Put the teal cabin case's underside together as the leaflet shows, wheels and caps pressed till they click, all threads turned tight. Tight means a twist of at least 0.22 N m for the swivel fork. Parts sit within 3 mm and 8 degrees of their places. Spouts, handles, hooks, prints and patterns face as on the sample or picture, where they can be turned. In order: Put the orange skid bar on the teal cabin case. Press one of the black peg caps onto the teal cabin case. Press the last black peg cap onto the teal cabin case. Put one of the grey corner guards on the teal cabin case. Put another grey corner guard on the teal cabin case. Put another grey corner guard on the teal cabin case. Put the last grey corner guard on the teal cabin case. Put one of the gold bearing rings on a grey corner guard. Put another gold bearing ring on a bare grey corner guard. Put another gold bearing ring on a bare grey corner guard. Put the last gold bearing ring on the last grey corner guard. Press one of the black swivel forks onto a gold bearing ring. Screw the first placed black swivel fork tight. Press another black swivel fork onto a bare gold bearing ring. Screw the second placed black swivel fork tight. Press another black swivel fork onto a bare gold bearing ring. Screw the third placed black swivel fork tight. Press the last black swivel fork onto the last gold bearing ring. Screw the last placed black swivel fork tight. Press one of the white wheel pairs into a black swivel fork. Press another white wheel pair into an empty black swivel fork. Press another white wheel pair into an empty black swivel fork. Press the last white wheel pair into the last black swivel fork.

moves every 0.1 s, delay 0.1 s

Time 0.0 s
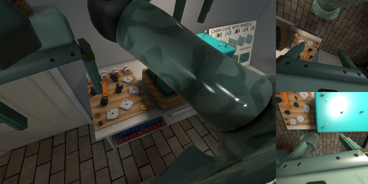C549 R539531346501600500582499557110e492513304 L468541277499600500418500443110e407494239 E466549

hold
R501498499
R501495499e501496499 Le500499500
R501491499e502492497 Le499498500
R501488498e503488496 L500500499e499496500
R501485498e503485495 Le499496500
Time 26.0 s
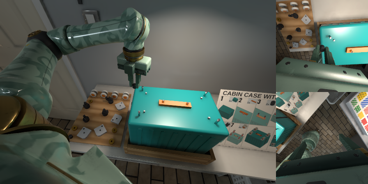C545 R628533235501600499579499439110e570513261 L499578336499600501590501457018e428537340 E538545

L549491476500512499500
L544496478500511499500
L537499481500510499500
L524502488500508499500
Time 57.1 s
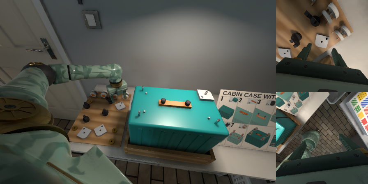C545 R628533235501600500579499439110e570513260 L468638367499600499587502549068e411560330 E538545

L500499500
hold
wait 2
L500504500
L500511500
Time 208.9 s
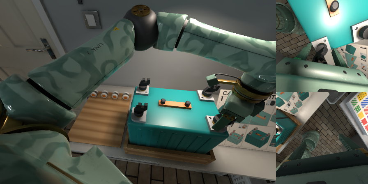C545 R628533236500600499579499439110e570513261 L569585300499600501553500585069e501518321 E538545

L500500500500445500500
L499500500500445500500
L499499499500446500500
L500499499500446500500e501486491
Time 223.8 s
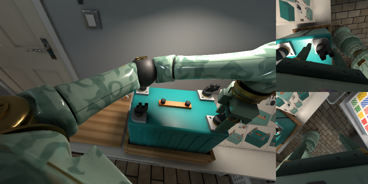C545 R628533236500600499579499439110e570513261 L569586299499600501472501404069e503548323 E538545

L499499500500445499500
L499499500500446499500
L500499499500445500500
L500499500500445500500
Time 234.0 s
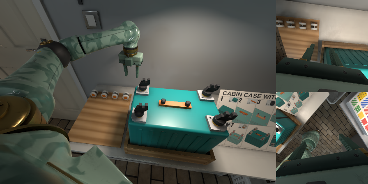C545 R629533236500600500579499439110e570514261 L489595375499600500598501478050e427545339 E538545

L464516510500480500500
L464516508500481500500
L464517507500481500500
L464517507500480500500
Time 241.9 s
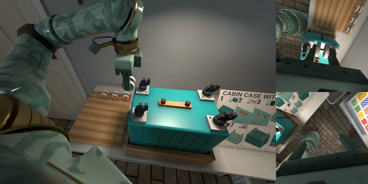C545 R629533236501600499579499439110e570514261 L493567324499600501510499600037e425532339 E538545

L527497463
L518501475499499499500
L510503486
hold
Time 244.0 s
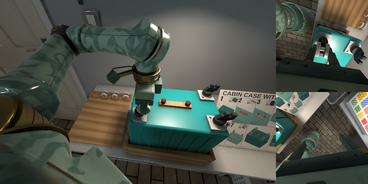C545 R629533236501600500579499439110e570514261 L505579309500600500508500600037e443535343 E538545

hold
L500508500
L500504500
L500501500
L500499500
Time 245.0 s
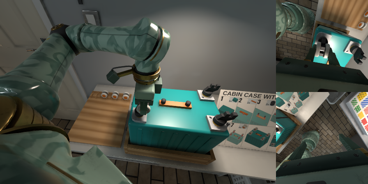C545 R629533236501600500579499439110e570513261 L505578309499600500508500600039e442534343 E538545

hold
hold
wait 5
L499500499
Le499504501
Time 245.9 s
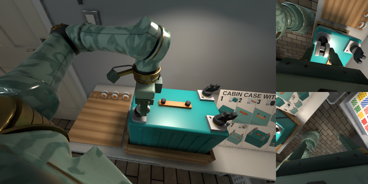C545 R629533236501600500579499439110e570513261 L505578309499600500508500600050e442534343 E538545

L499500500
hold
hold
L500492499
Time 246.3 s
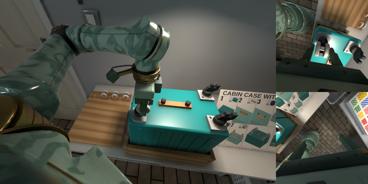C545 R628533235501600500579499439110e570513260 L505578309500600500508500600050e442535343 E538545

L499484500
L493475505
L485472512
L473483522
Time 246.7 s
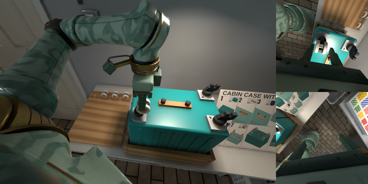C545 R628533236500600500579499439110e570513261 L502569311500600500508500600050e438529342 E538545

L464500531
L461513536
L462519537
L464524537
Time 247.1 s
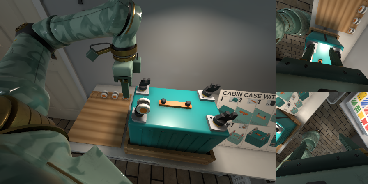C545 R628533235500600500579499439110e570513260 L487572325500600500508500600050e417534336 E538545

L467528536
L470531536
L472534536
L475536536
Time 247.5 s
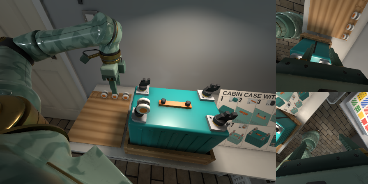C545 R628533235500600500579499439110e570513260 L475583338499600499508501600050e406539329 E538545

L476537536
L476537536501501500500
L475537536
L475536535
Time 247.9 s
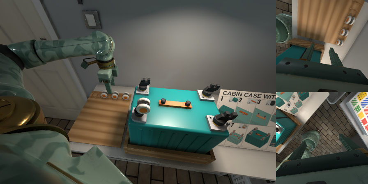C545 R628533235500600500579499439110e570513260 L465598353499600499509501600050e400541324 E538545

L474535536
L474534536
L474534537501501500500
L474534537
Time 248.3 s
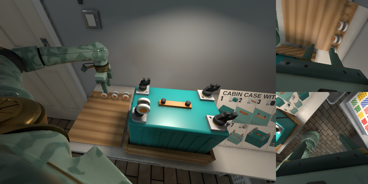C545 R628533235501600500579499439110e570513261 L453614369499600499510501600050e399544324 E538545

L473533538
L474533538501501500500
L475533537
L479532532
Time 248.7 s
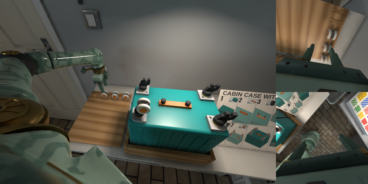C545 R628533235501600500579499439110e570513261 L443626383499600498511502599050e403548326 E538545

L483530526501501501500
L490522516
L495514507
L499506502
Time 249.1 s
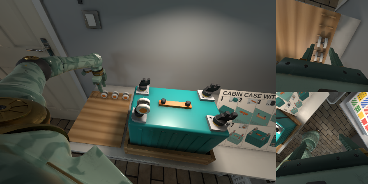C545 R628533235501600500579499439110e570513260 L437637392498600498512502599050e411555331 E538545

hold
L500500500501500500500
hold
hold
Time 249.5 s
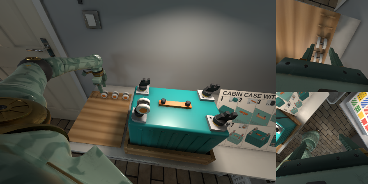C545 R628533235501600499579499439110e570513260 L437637392498600499512501599050e411555331 E538545

hold
L501508499
L501516499
L501526500500501500500
L501530500
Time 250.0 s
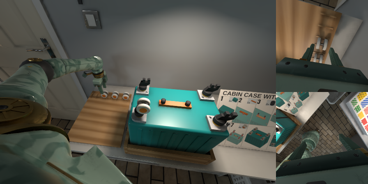C545 R628533236501600500579499439110e570513261 L437641392498600499512501599050e412557331 E538545

L500525499
L499515499
L500506500
L500502500
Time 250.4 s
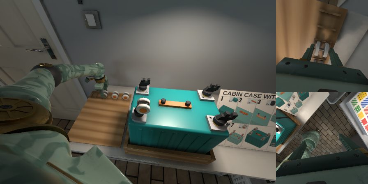C545 R628533235501600499579499439110e570513260 L437651392498600499513501599050e416562332 E538545

hold
L500499499500500500460
L500499499500500500460
L500499500500500500460
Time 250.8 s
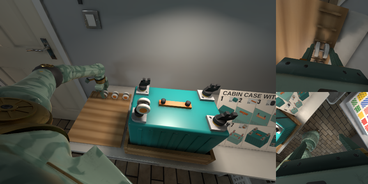C545 R628533235501600499579499439110e570513260 L437651392498600499513501599037e417562332 E538545

L500500500500500500490
L500499500500500500490
L500499500500500500490
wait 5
L499492499
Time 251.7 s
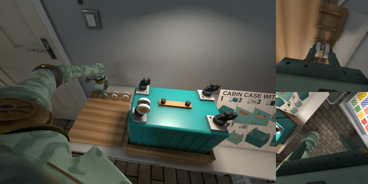C545 R628533235501600499579499439110e570513260 L437651392498600499513501599037e417563332 E538545

L501483499
L506470496
L514461491500499500500
L522455486
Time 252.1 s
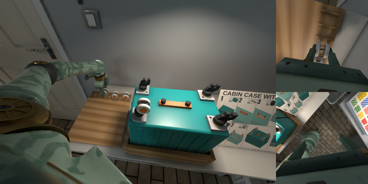C545 R628533235501600499579499439110e570513260 L440641391498600500512500599037e412557331 E538545

L529456482
L532458479499499500500e493482499
L534458478
L533459478
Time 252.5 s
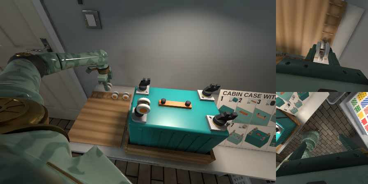C545 R629533236501600499579499439110e570513261 L452623383498600500511500599037e408549330 E538545

L534459479
L534458479
L534457479499499500500
L533457480
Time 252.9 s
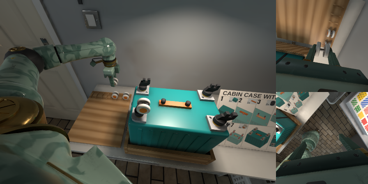C545 R629533236501600499579499439110e570513260 L465608376498600500510500599037e408547330 E538545

L532457480
L532456481
L532455482
L533455482500499500500
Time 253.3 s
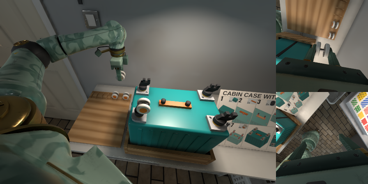C545 R629533236501600499579499439110e570513261 L480588368498600500509500600037e416542335 E538545

L533457481
L533459479
L534462476
L535468471
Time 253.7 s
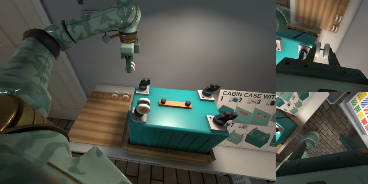C545 R629533236501600499579499439110e570513261 L494571359498600501508499600037e427534339 E538545

L535476466499499500500
L531488464
L525497467500499499500
L516503477
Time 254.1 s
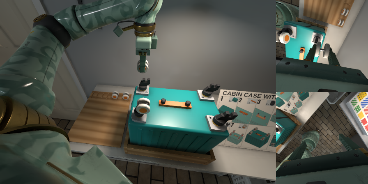C545 R628533236501600499579499439110e570513261 L507565346499600501507499600037e437527341 E538545

L508504488
L503504496
hold
hold
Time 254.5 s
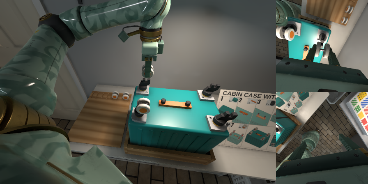C545 R628533236501600500579499439110e570513261 L509566342499600501507499600037e439528342 E538545

L499499499
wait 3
L499507500
L499514500
L499520500
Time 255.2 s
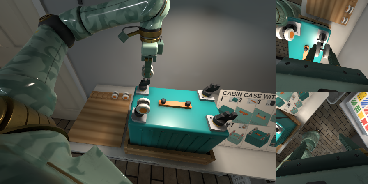C545 R629533236501600500579499439110e570513261 L509568343499600501507499600037e438529342 E538545

L499520499
L499517499
L499513499
L500512500
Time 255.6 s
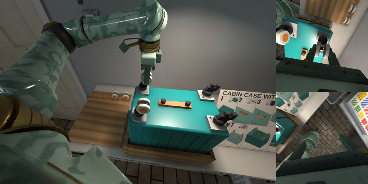C545 R629533236500600500579499439110e570513261 L509576342499600501507499600037e437534342 E538545

L500512500
L500511500
L499512499
hold
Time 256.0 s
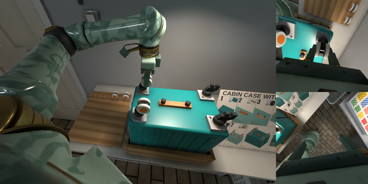C545 R629533236501600500579499439110e570514261 L509579343500600501507499600037e437535343 E538545

hold
hold
L499508499
L499504499
L499501499
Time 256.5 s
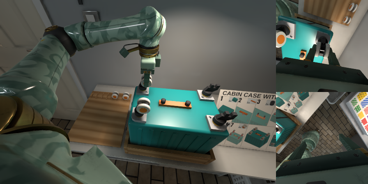C545 R629533236500600500579499439110e570514261 L509579343500600501507499600037e437535342 E538545

L500499499
L500498500
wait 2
L500498499500500500513
hold
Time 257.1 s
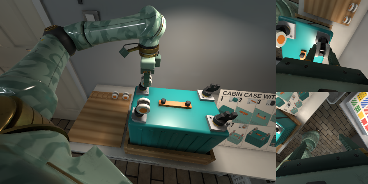C545 R628533236501600500579499439110e570513261 L509579342500600501507499600037e437535342 E538545

hold
L499500500
hold
hold
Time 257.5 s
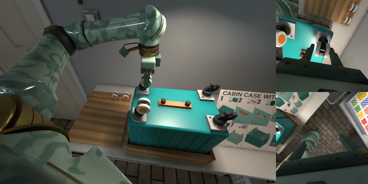C545 R628533236501600500579499439110e570513261 L509578342500600501507499600050e437535342 E538545

hold
L500493499
L499485500
L494475503
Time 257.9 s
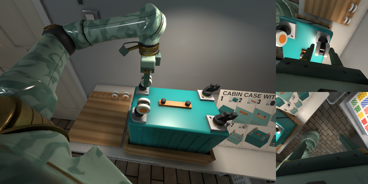C545 R628533236501600499579499439110e570513260 L509576342500600501507499600050e437534342 E538545

L486470508
L473482517
L462501524
L460518528
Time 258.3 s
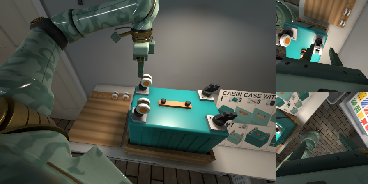C545 R629533236500600500579499439110e570513261 L499569349500600501507499600050e428531340 E538545

L464528528500501501500
L470535527
L474539525
L476542525500501500500
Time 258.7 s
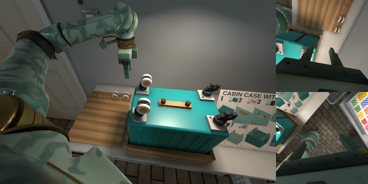C545 R628533236500600500579499439110e570513261 L485582360499600500508500600050e418539336 E538545

L477543525
L478543525
L478541524501501500500
L476541524
